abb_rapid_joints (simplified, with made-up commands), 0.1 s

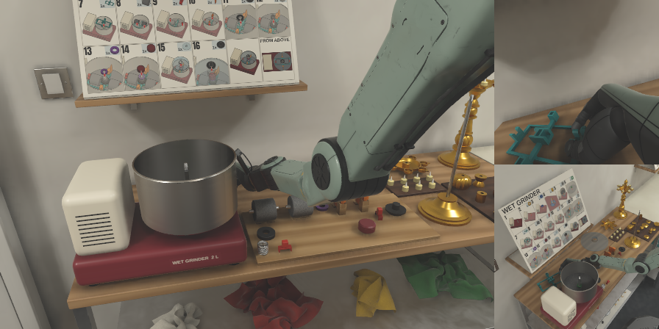R joints 43 26 43 69 -25 -12, 690 -382 34, 74 36 -57, 43 -90 -2, 7, tips 20 37 148, 22 75 150, 8 52 79, -14 50 71. Torso joints 789. Base. Camera 115 381 562, 45 -78 -43, -87 -49 -3
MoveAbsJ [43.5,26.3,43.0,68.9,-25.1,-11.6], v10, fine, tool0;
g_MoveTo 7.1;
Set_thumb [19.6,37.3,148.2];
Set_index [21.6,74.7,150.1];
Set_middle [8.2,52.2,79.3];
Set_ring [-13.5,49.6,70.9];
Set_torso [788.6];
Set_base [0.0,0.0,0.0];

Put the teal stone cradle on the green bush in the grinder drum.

MoveAbsJ [47.4,26.5,44.5,63.9,-31.2,-11.6], v200, fine, tool0;
g_MoveTo 0.0;
Set_thumb [21.6,53.9,143.3];
Set_index [23.9,58.0,144.9];
Set_middle [8.2,53.2,76.3];
Set_ring [-13.5,50.6,67.9];
Set_base [-0.2,0.0,0.0];
